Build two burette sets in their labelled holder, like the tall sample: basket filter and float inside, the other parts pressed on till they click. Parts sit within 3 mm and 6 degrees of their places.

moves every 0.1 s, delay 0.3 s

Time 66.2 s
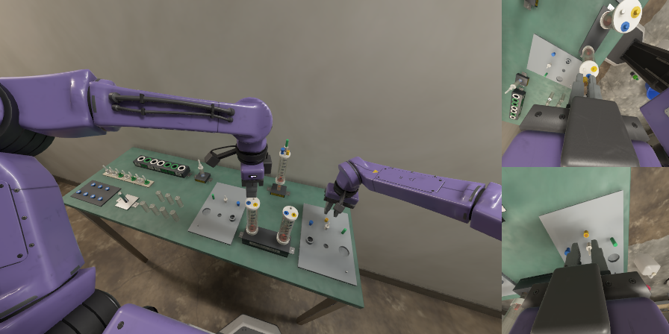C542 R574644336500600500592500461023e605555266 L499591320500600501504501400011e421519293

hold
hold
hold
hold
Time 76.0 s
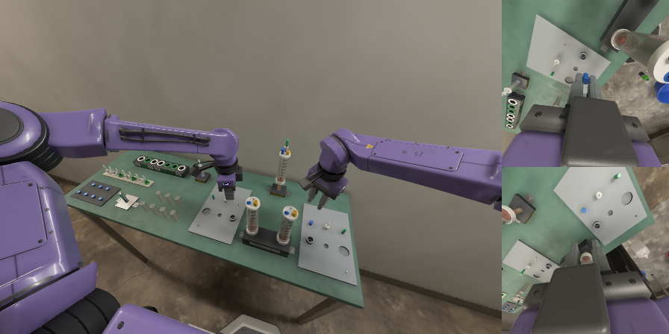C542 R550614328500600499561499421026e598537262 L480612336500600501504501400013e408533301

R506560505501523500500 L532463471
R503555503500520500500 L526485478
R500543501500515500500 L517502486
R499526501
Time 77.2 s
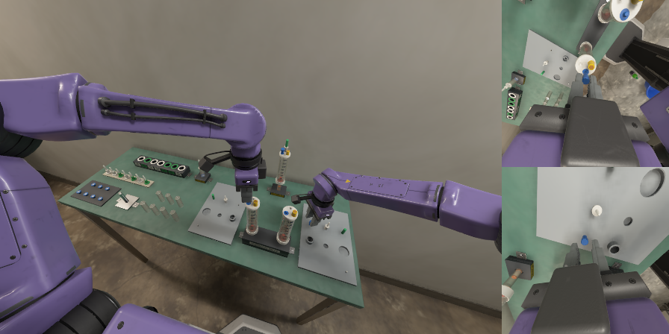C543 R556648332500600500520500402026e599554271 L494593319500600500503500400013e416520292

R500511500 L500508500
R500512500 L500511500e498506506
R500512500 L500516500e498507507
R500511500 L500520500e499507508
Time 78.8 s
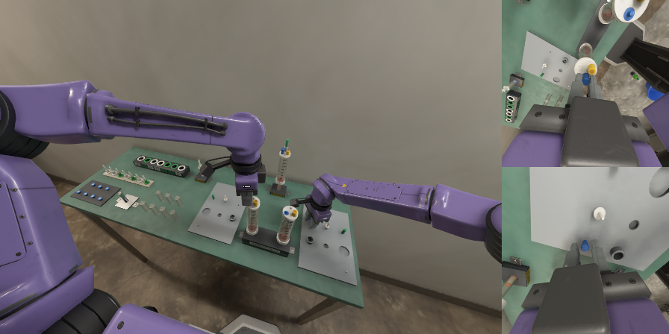C543 R556653332500600500521500402026e598557272 L494596319500600500503500400013e416522294

L499502500500500500509
hold
hold
L500500500
hold
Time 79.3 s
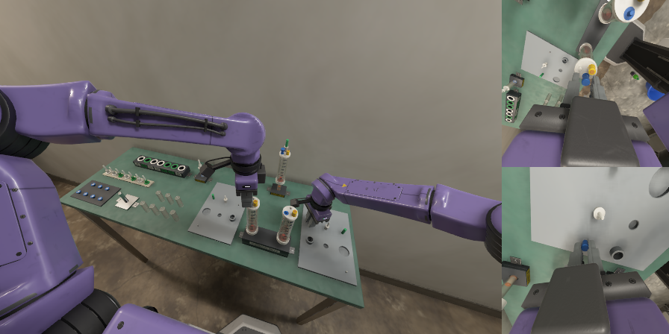C543 R556653332500600500521500402013e598557272 L494597319500600500503500400022e416522294

R500495500 L500491500500497500500
R500484500 L500475501500493500500
R499467500 L495470509500487500500
R498452498500501500500 L488479520500483500500
R494441496 L482500530500480500500
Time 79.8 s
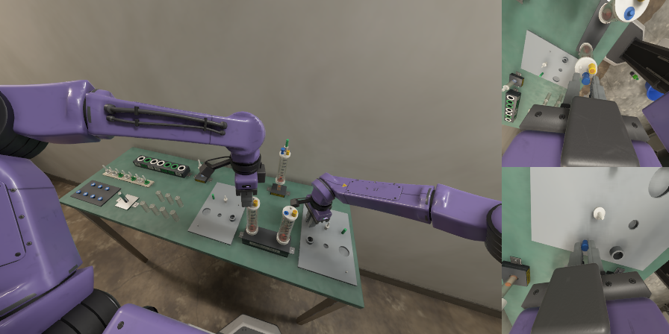C543 R556652332500600500521500402013e598557272 L494595319500600500504500400022e416521294

R490436494499502500500 L479522535500478500500e496508509
R484435491499502500500 L479537537500478500494e497512514
R478436487499502500500 L479545535500478500500e498514516
R472439483499502500500 L480546534500478500500e501514516
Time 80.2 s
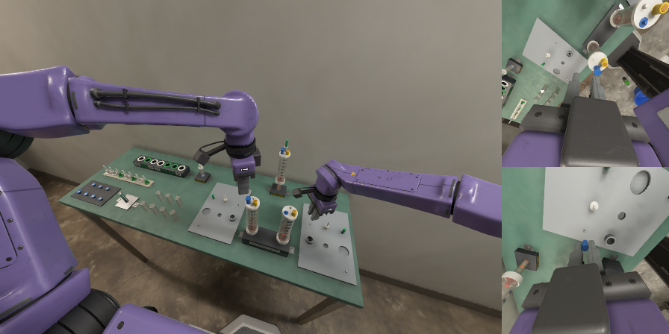C542 R554633331500600501519501402013e599547268 L489591328500600500527500404022e415520292

R467442479500502500500 L480547532501478500500e502514516
R463446476500502500500 L480547532501478500500e504515517
R461448475500502500500 L480548533501478500500e505516518
R460449475499502500500 L480547534500478500500e507518518
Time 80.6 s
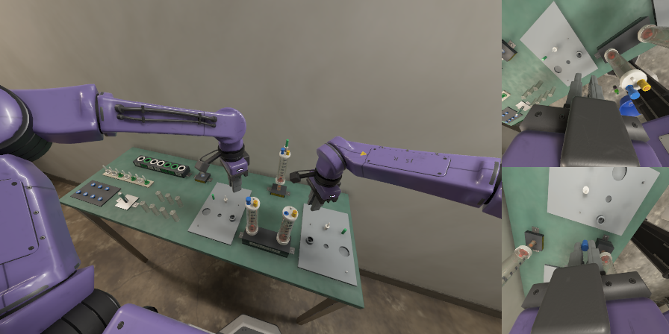C543 R546612326500600500517501401013e597537263 L483606339500600499550499414016e415525297

R459450475499502500500e479474490 L480547534500478500500e508519519
R458458474499502500500 L481548533501478500500e509521519
R458472474 L482548532501478500500e509522520
R465492478499502500500 L484547528501480500500
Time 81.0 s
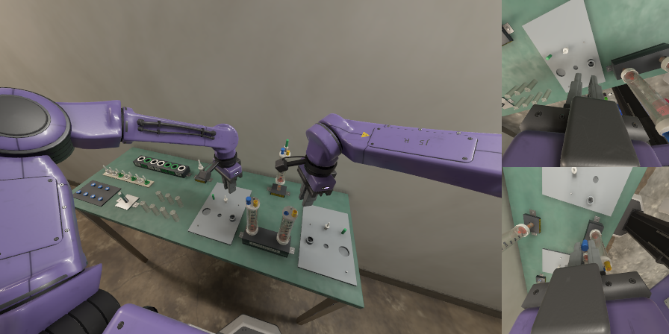C543 R533595318500600501515501401013e591528259 L476621350500600499570499429016e417530303

R477511486 L487543522501483500500
R489519493 L492534515501488500500
R497516497
R500508499 L500508503
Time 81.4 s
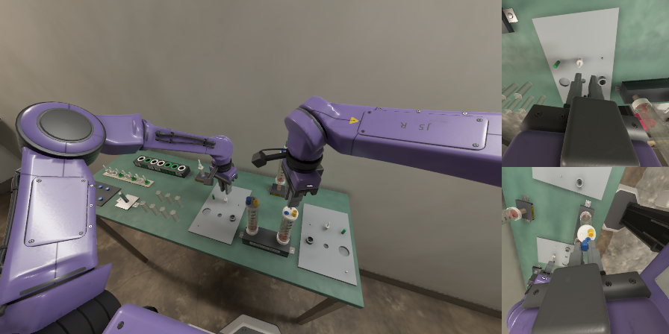C542 R521589311501600500513500401013e586524259 L471637360500600499585499448016e421538310

hold
hold
hold
R500502500 L500506500
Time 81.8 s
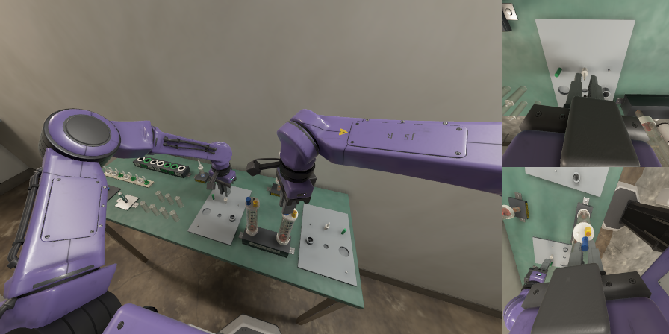C543 R520593310500600500512500401013e585525260 L470641362500600500588500453016e422540311

R500505500 L500511500
R500508500 L500516500
R500511500 L500518500
R499516500501500500500 L500521500
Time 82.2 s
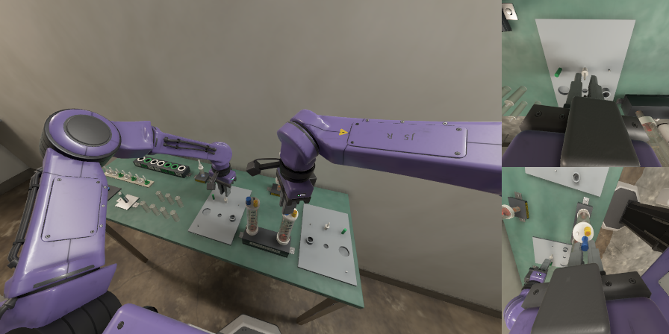C543 R520593310500600500512500401013e585525260 L470643362500600500588500452016e422540311

R500520500 L500520500
R500517500 L500515500
hold
hold
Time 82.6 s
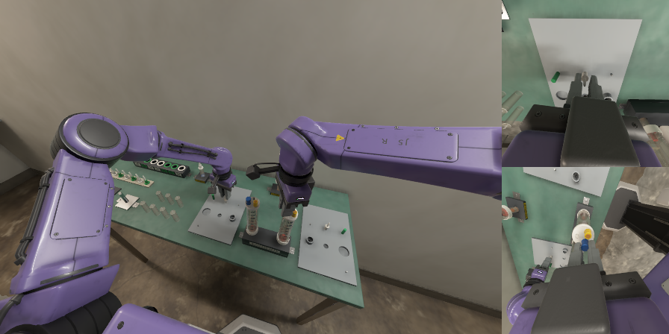C542 R519596311500600501512501401013e586526261 L470649362500600500588500452016e424543313

R503513502
R502508501 L501502502
R502502500
hold
